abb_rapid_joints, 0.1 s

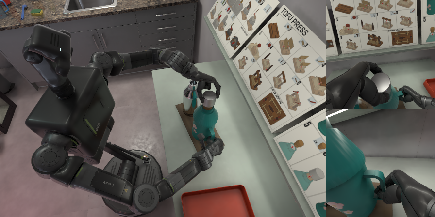R joints 63 10 -88 56 -78 21 -161, 550 122 894, -24 66 -71, 94 35 1, 0, tips 13 45 123, 24 45 124, 2 50 125, -10 41 57, -22 42 51. L joints 58 46 -40 119 44 -93 90, 509 194 1152, 26 -43 -86, -86 -51 0, 54, tips 15 -12 125, 24 -80 125, 6 -82 125, -10 -42 56, -22 -42 51. Torso joints 386. Base. Camera 445 -368 1849, -15 56 -82, 98 17 -7
T_ROB_R: MoveAbsJ [62.8,10.0,-88.5,56.5,-77.6,21.0,-161.2], vmax, fine, tool0;
T_ROB_R: g_MoveTo 0.0;
T_ROB_R: Set_thumb [12.9,45.4,122.9];
T_ROB_R: Set_index [23.6,45.0,123.9];
T_ROB_R: Set_middle [2.0,50.1,125.2];
T_ROB_R: Set_ring [-9.7,41.4,56.6];
T_ROB_R: Set_little [-21.7,41.6,51.0];
T_ROB_L: MoveAbsJ [58.2,46.0,-39.9,119.3,43.7,-92.8,90.0], vmax, fine, tool0;
T_ROB_L: g_MoveTo 54.2;
T_ROB_L: Set_thumb [15.1,-12.2,124.6];
T_ROB_L: Set_index [23.9,-80.3,125.5];
T_ROB_L: Set_middle [6.2,-82.5,125.0];
T_ROB_L: Set_ring [-10.0,-41.8,56.1];
T_ROB_L: Set_little [-22.0,-41.8,50.6];
Set_torso [385.6];
Set_base [0.0,0.0,0.0];

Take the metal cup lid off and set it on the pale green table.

T_ROB_R: MoveAbsJ [62.8,10.1,-88.4,56.4,-77.4,21.4,-161.3], vmax, fine, tool0;
T_ROB_R: Set_thumb [18.9,72.1,110.1];
T_ROB_R: Set_index [19.6,34.9,118.9];
T_ROB_R: Set_middle [4.7,36.2,116.7];
T_ROB_R: Set_ring [-10.2,42.0,56.0];
T_ROB_R: Set_little [-21.2,41.1,51.5];
T_ROB_L: MoveAbsJ [58.1,46.1,-39.8,119.3,43.8,-92.7,89.9], vmax, fine, tool0;
T_ROB_L: g_MoveTo 39.0;
T_ROB_L: Set_thumb [17.5,-44.4,117.4];
T_ROB_L: Set_index [22.1,-63.6,123.1];
T_ROB_L: Set_middle [6.0,-65.4,121.1];
T_ROB_L: Set_ring [-10.5,-41.3,56.7];
T_ROB_L: Set_little [-21.6,-41.8,50.5];
Set_base [0.1,-0.1,0.0];
